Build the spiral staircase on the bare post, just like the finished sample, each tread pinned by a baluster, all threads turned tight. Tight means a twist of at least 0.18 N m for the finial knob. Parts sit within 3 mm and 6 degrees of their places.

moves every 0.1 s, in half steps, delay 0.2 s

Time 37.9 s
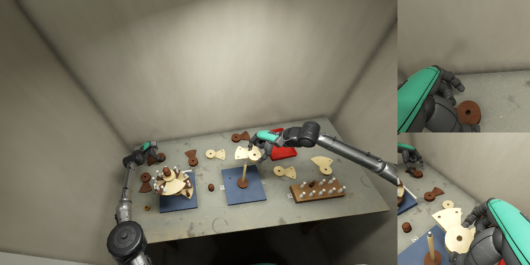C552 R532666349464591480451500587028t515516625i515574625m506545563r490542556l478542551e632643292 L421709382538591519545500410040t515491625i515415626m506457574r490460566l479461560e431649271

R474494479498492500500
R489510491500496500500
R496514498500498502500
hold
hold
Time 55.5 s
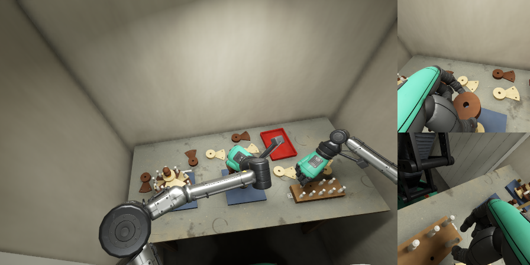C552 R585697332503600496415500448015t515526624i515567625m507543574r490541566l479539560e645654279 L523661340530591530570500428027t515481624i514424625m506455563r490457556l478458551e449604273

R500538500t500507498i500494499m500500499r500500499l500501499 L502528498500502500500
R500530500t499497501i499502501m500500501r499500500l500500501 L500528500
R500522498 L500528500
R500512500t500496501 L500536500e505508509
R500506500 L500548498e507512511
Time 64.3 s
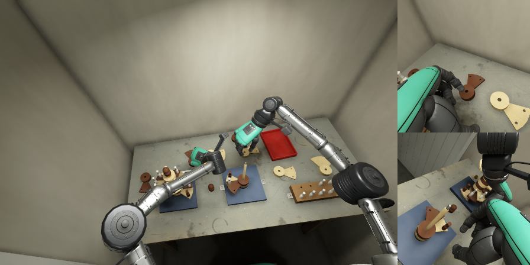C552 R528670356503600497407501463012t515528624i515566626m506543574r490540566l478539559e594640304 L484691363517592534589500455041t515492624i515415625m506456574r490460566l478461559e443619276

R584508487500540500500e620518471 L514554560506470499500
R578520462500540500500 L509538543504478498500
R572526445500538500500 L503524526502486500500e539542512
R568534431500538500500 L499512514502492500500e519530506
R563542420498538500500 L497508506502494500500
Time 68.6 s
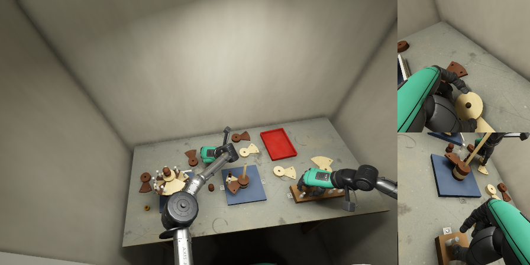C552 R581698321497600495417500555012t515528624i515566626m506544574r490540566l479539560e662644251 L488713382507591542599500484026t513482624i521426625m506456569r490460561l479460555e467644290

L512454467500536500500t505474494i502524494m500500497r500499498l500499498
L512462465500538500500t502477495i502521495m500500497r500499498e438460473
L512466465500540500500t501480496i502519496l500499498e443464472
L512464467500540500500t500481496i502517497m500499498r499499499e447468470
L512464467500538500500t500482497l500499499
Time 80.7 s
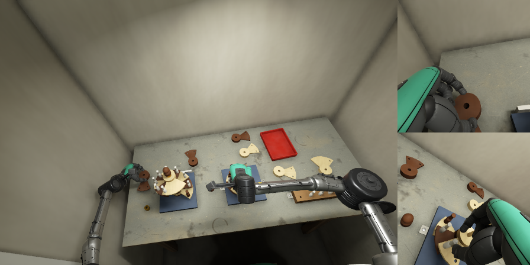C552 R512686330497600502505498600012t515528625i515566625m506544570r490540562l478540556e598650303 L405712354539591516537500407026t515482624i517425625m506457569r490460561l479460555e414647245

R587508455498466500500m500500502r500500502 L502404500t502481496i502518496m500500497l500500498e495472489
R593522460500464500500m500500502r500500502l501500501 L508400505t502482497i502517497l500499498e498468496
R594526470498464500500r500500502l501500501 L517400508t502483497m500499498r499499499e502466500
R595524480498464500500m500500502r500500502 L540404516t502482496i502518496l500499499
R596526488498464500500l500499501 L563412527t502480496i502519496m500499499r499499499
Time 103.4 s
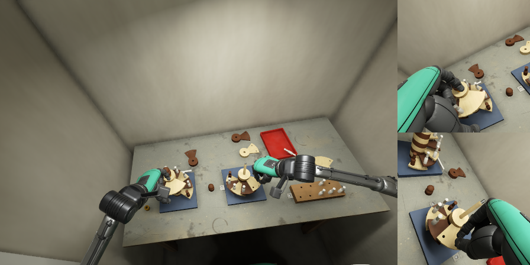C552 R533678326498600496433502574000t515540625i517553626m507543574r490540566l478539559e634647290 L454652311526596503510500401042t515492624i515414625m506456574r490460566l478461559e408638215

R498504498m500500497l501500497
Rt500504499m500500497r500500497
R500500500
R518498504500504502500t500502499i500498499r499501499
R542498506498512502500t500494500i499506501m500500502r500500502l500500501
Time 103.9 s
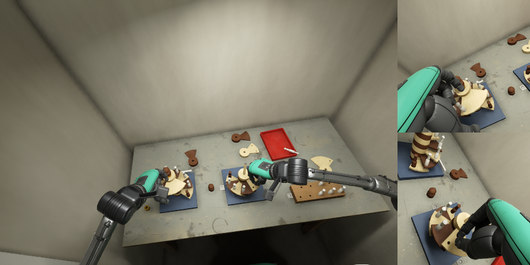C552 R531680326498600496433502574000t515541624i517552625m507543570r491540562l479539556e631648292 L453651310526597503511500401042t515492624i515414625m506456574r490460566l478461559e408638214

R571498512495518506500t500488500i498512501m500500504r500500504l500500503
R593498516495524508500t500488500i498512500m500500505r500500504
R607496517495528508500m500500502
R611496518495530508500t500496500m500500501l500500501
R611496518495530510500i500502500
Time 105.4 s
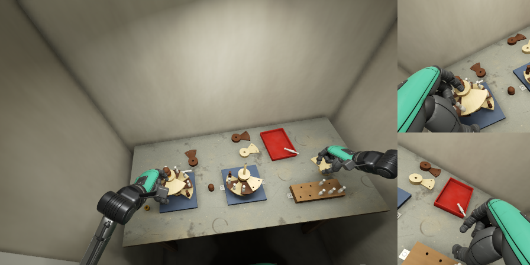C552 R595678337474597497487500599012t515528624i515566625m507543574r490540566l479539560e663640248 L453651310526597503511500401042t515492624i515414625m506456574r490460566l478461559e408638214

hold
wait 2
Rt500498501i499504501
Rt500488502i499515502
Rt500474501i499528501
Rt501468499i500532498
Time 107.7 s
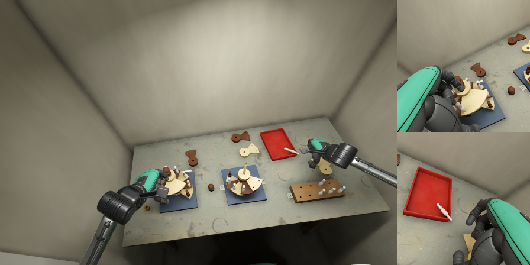C552 R591691356494600502525499597028t516516608i516575608m507543574r490540566l479539560e651648272 L453651310526597503511500401042t515492624i515414625m506456574r490460566l478461559e408638214

R484540559494532483500i501495500
R484540559492532483500t501505500i501497500
R482540556492532483500t499497499i500498499
R482536552494530485500t499498498i500495498m500500499r500500499l500500499
R487532547493526487500t500499500i500499500m499500500r500500501l501500500e407502540
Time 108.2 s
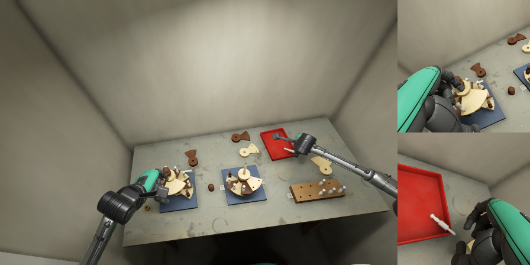C552 R588700370508600497549498587010t518529607i518565608m507543574r490540566l479539560e631654291 L453651310525597503511500401042t515492624i515414625m506456574r490460566l478461559e408638214

R490526535495520489500t500503500e422498530
R493516523497514494500m500500501r500500501l500500501
R497510512498508498500t500502499i500497499m500500499r500500499l500500499
R499504508498504498500t500502500i499500500m500501500r500500499l499500500
Ri500501500l501500500
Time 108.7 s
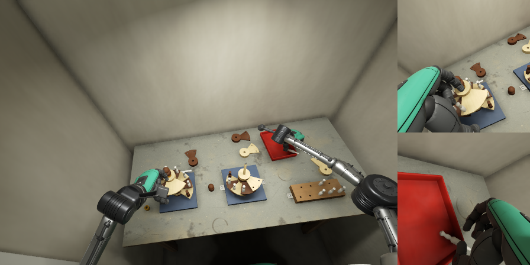C552 R584708382518598487569497572008t517530606i518562608m506543574r490540566l479539560e609655300 L453652310526597503511500401042t515492624i515414625m506456574r490460566l478461559e408638214

Rm500500501r500500501l500500501
hold
hold
R500518502
R498534504
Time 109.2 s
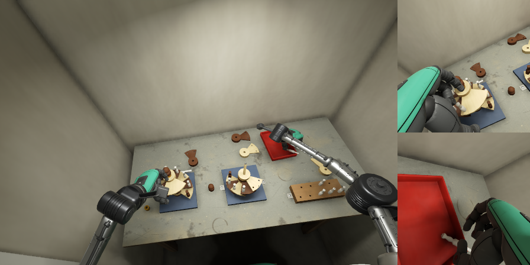C552 R584709383519597486570497571006t517532606i518563608m506543574r490540566l479539560e607655301 L453651310526597503511500401042t515492624i515414625m506456574r490460566l478461559e408638214

R498542504502500500500
R498536502
R500530500
R500522500
R500514500
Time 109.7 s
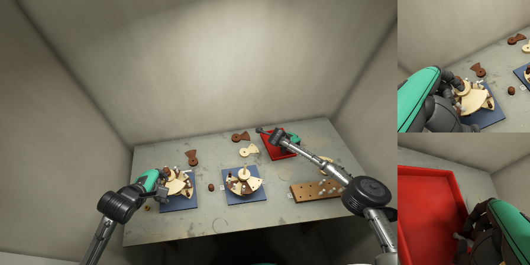C552 R583717383518597487570496571006t517532606i518563608m506543574r490540566l478539560e605659301 L453651310526597503511500401042t515492624i515414625m506456574r490460566l478461559e408638214

R500510500
hold
Ri499500500
hold
hold
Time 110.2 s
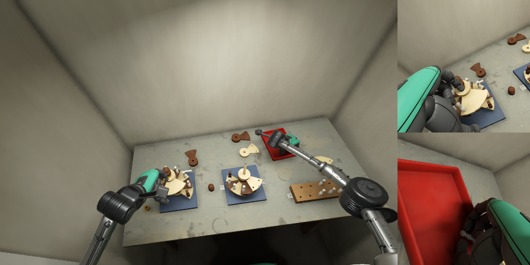C552 R583720383519597487570496571006t517532606i518563608m506543574r490540566l478539560e603660300 L453651310526597503511500401042t515492624i515414625m506456574r490460566l478461559e408638214

hold
Rt500504500i500496500
Rt500505500i500495500
hold
Ri500495500
Ri500495500
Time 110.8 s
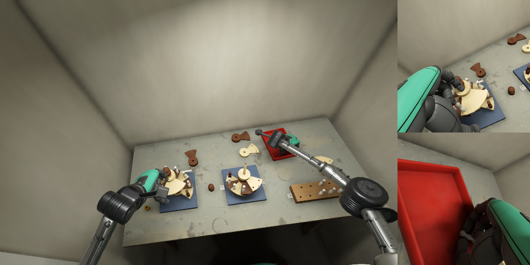C552 R583720383518597487570496571002t517534606i518560608m506543574r490540566l478539560e604660300 L453651310526597503511500401042t515492624i515414625m506456574r490460566l478461559e408638214

Rt500501500i500495500
Rt500498499i500499499r500500499
Rt501501498i501498498m500500498r500500498l501500498
Rt501503497i501497497m500500497r500500497
R500496500t501503498m500500497r500500497l501500497
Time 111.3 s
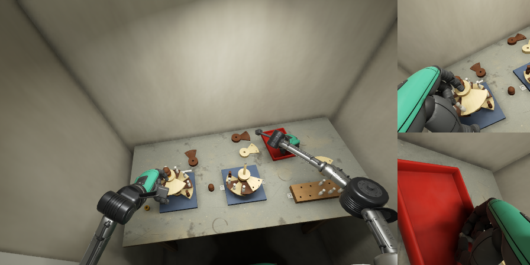C552 R584720383518597487570496571000t517536607i518556609m506543574r490540566l478539560e604660300 L453651310526597503511500401042t515492624i515414625m506456574r490460566l478461559e408638214

R500488500t500503499i500496499m500500497r500500497l501500497
R500474500t500504499m500500497r500500497
R500464500m500500497r500500497l501500497
R500458500i501496498m500500497r500500497
R500458496500498502500
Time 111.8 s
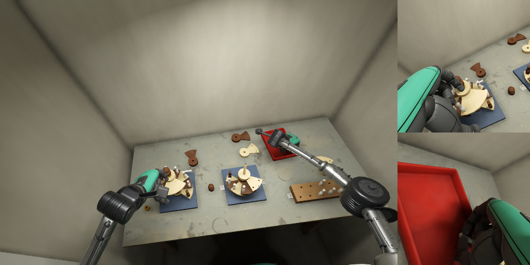C552 R583718383519597487570496571000t518536605i519555608m506543570r490540562l479539556e604659300 L453651310526597503511500401042t515492624i515414625m506456574r490460566l478461559e408638214

R499466488502488504500t500505498i501495497m500500497r500501497l500500498
R498474478503476506500e564488485
R497486468505468509500m500500497l500501498e579492474
R498494464505466511500
R498500462505464513500t501504498m500501498r499501499l500501499
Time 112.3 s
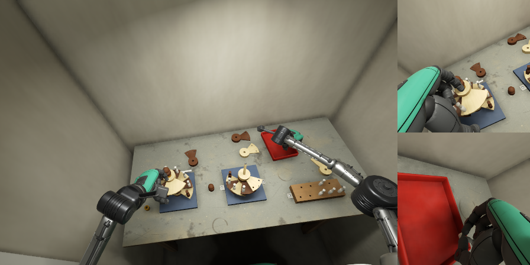C552 R583709381517598490564497577000t518536606i519555608m506543565r491541558l479539553e613656299 L453651310526597503511500401042t515492624i515414625m506456574r490460566l478461559e408638214

R496500463505464513500
R496502463503464512500
R498500464503464512500m500501500r500501499l500501499
R498500464501464512500
R498500466501464512500
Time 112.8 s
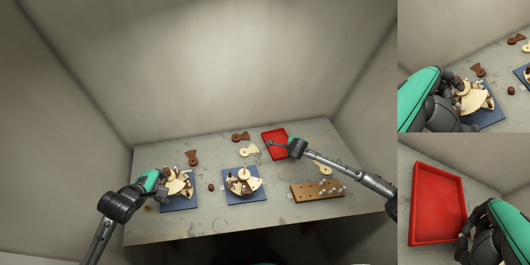C552 R582708372509600499536498593000t518536606i519555608m506544563r490542557l479540552e632656290 L453651310526597503511500401042t515492624i515414625m506456574r490460566l478461559e408638214

R498502466500462514500
R500502466499464514500
R499504468499464512500e536486464
R497510472499464510500
R498520480497466508500
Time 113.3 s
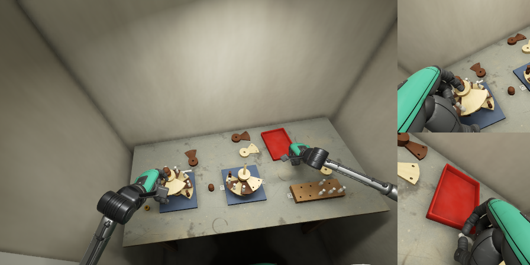C552 R581709362498600501503499600000t518536606i519555608m506545563r490542556l478541551e645655279 L453651310526597503511500401042t515492624i515414625m506456574r490460566l478461559e408638214

R499528488497472506500
R500526496500480502500
R500520498500486500500
R500512500
R500506500500496502500
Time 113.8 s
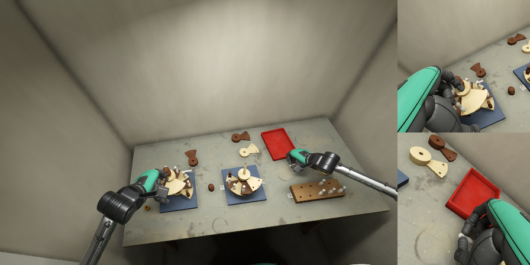C552 R580714357492600498475499597000t518536606i519555608m506545563r490542556l478541551e650654273 L453651310526597503511500401042t515492624i515414625m506456574r490460566l478461559e408638214

hold
R502500500500500500500
hold
hold
R498512500498500504500
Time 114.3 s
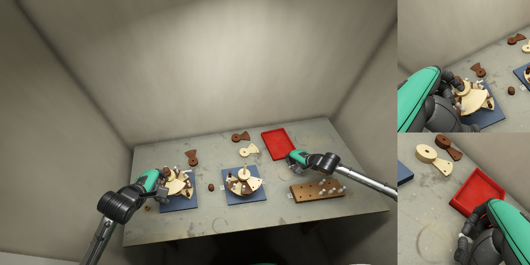C552 R580716357492600498471500596000t518536606i519555608m506545563r490542556l478541551e650655273 L453651310526597503511500401042t515492624i515414625m506456574r490460566l478461559e408638214

R500526500497500510500
R502530500497500510500
R502526500
R500516500500500502500
R500510498
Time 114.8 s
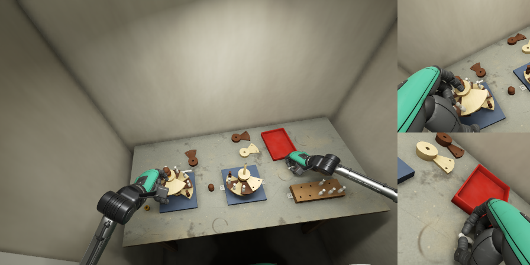C552 R580719357488599496472500596000t518536606i519555608m506545563r490542556l478541551e649656273 L453651310526597503511500401042t515492624i515414625m506456574r490460566l478461559e408638214

hold
hold
hold
R500498500t500502499i501498499
Rt500499500i500499500
R500496500i500501500
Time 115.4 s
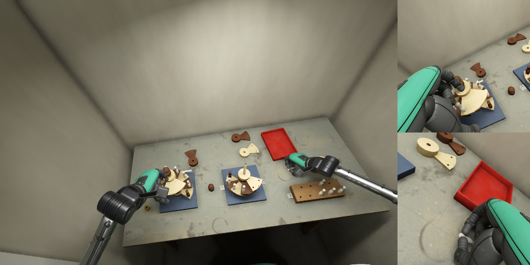C552 R580722357486599496472500596000t518536606i519555608m506545563r490542556l478541551e649657273 L453651310526597503511500401042t515492624i515414625m506456574r490460566l478461559e408638214

R500494500t500498500i499502500
R500480500500500498500t500497501i499503500
R502468500503500494500t500494500i499507500m500499503r500499502l500499501
R504468500506500485500t500493500i499509500m500500506r500499504l500499503
R506478501507500473500t499495500m500500506l500498506
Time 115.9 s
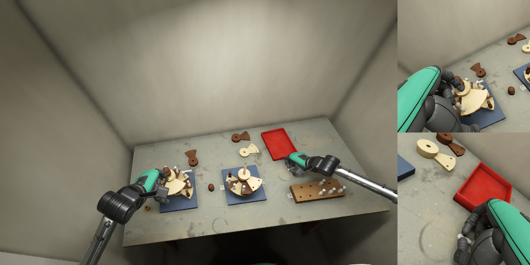C552 R580720357487599496471500596002t518534606i518557608m506545563r490542556l478541551e649657273 L453651310526597503511500401042t515492624i515414625m506456574r490460566l478461559e408638214

R506486503510502465500m500500506r500499506
R508490503510502463500m500499505r500499505
R510492503510500463500m500499504r500499505l501500502e484494520
R510492501510500463500r500500502l501500502e482494522
R508492501510500461500r500500502
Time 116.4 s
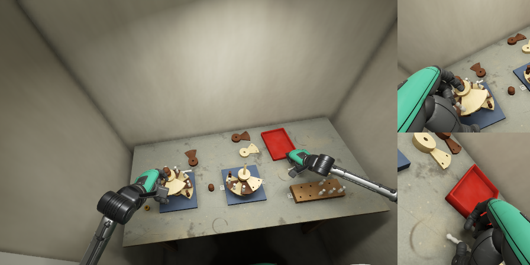C552 R583715358511599503472500596012t517528606i517566608m506544571r490540563l478539557e648655275 L453651310526597503511500401042t515492624i515414625m506456574r490460566l478461559e408638214

R508496499510502461500m500500501l500500502
R508494501510502465500
R508496501509500469500
R506496503507500477500
R504498500504500484500
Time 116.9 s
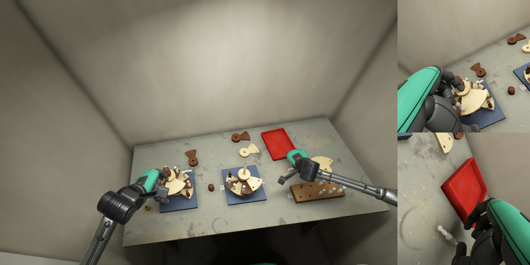C552 R587713358543589512473500596012t517528606i517566608m506543574r490540566l479539559e643655281 L453651310526597503511500401042t515492624i515414625m506456574r490460566l478461559e408638214

R504500500503500490500
hold
hold
hold
R498516498498498500500
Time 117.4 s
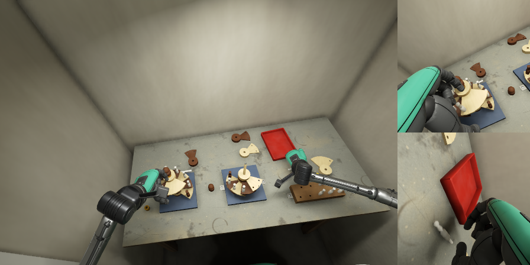C552 R588712359555582516473499596012t517528606i517566608m506543574r490540566l479539560e640656283 L453651310526597503511500401042t515492624i515414625m506456574r490460566l478461559e408638214

R498532498498496500500
R498540500
R500534500
R500528500
R500520500e498502502
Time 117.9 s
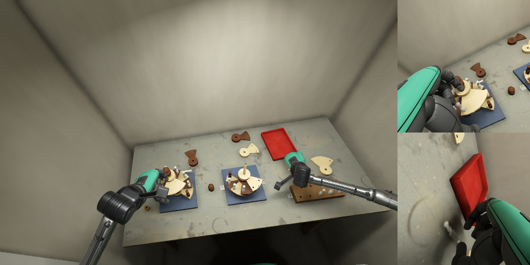C552 R588717359555582516471500596012t517528606i517566608m506543574r490540566l479539560e640658283 L453651310526597503511500401042t515492624i515414625m506456574r490460566l478461559e408638214

R500514500e498498504
R500508500
hold
Ri500501500
hold
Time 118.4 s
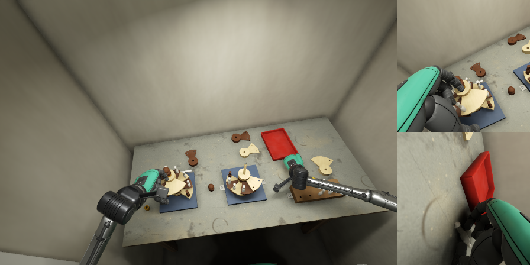C552 R588722359555582517472500596012t517528606i517565607m506543574r490540566l479539560e639659284 L453651310526597503511500401042t515492624i515414625m506456574r490460566l478461559e408638214

hold
Rt501505500i501496501
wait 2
Ri500495500
Rt500501500i500495500
Rt500501500i500495500
Rt500502500i501495500
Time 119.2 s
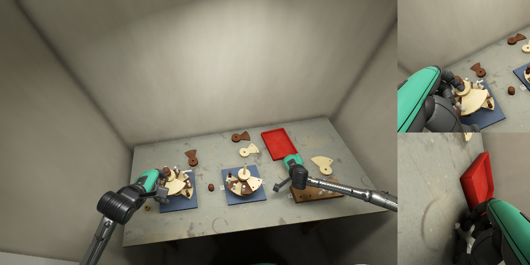C552 R588722359555582517472499596006t518532606i518562608m506543574r490540566l479539560e639659284 L453651310526597503511500401042t515492624i515414625m506456574r490460566l478461559e408638214

Rt500503500
Rt500503500i500498500
Rt500500499
Rt501502498i501497498m500500497r500500497l501500498
Rt501503498i501496498
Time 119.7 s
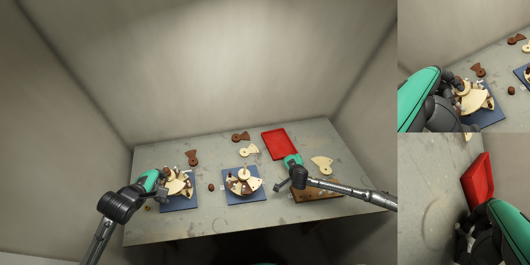C552 R588722359555582517472500596001t517534607i519558608m506543574r490540566l479539560e639659284 L453651310526597503511500401042t515492624i515414625m506456574r490460566l478461559e408638214

R500492498i501496498m500500497r500500497l501500497
R498468496500500502500i500496499m500500497r500500497l501500497
R488444495499506508500m500500497r500500497
R475438487494514519500t500501500i500498500m500500497r500500497l500500498
R465440484493520527500m500500497r500501498l500501498
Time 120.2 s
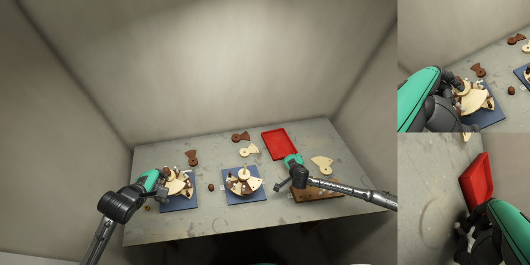C552 R588719359554582516471500596001t518535606i519557607m506544571r490540563l479539557e639658283 L453651310526597503511500401042t515492624i515414625m506456574r490460566l478461559e408638214

R462446482493522531500l500501499
R460452482495522532500t500503499i501497499m500501500l500501500
R462456480497522532500
R464460480497522532500e500490502
R462462480499522532500e500490502
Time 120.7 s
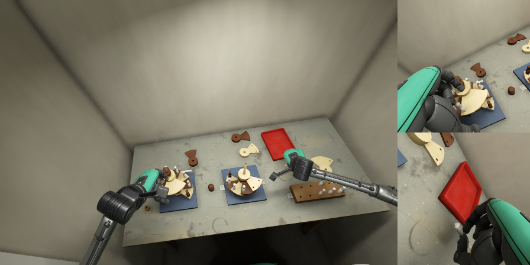C552 R578705354535594505488500599001t518534606i519557608m507544567r491541560l479540554e639655284 L453651310526597503511500401042t515492624i515414625m506456574r490460566l478461559e408638214

R462466480501522532500
R462472478501522532500
R464474480503522532500
R462476478505522533500
R462480476505522531500
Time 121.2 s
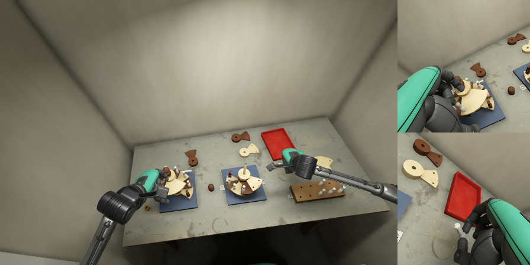C552 R568696349509600500506500600001t518534606i519557608m507545568r491541560l479540554e639654284 L453651310526597503511500401042t515492624i515414625m506456574r490460566l478461559e408638214

R462480478507522531500
R462482478509520531500
R460484476509520531500
R460486476509522531500
R460488476511522529500e494512503
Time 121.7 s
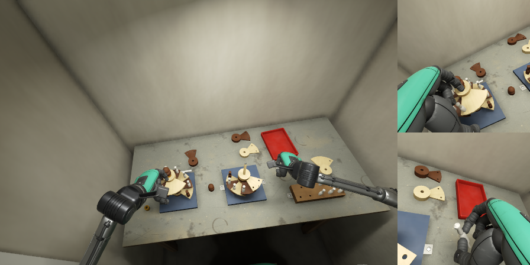C552 R556690342477597507528500596001t518534606i519557608m507545568r491541560l479540554e640657283 L453651310526597503511500401042t515492624i515414625m506456574r490460566l478461559e408638214

R460488476513522530500
R460488476515522530500
R460490476515522528500
R459490473515522528500
R459490473517522528500
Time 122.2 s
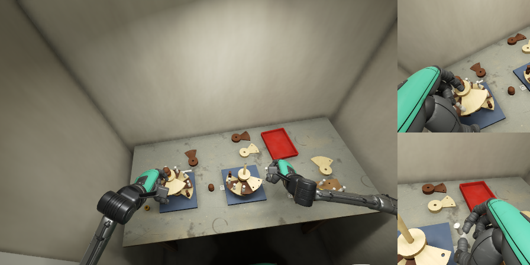C552 R545686336455586524546500589001t518534606i519557608m507545568r491541560l479540554e637661284 L453651310526597503511500401042t515492624i515414625m506456574r490460566l478461559e408638214

R459490473519522526500
R460492476520520524500
R462494478518518522500e454528515
R470502483514516518500e462522512
R481512490509510511500
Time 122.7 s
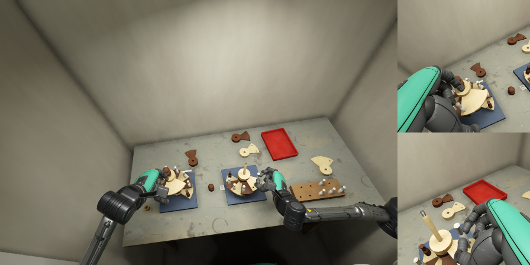C552 R533683330443567546563500578001t518534606i519557608m507545568r491541560l479540554e628670287 L453651310526597503511500401042t515492624i515414625m506456574r490460566l478461559e408638214

R490516495506504505500
R498514498
R500508498500500500500
hold
R500500500
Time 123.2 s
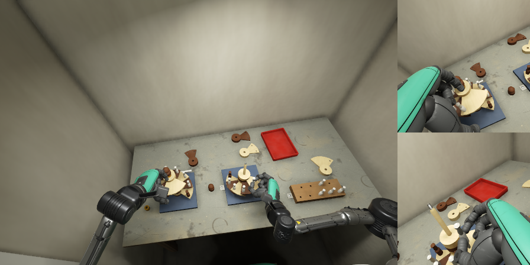C552 R529685328441558556569500573001t518534606i519557608m507545568r491541560l479540554e622674288 L453651310526597503511500401042t515492624i515414625m506456574r490460566l478461559e408638214

hold
hold
R504508498
R508514497
R506518499
R502518500
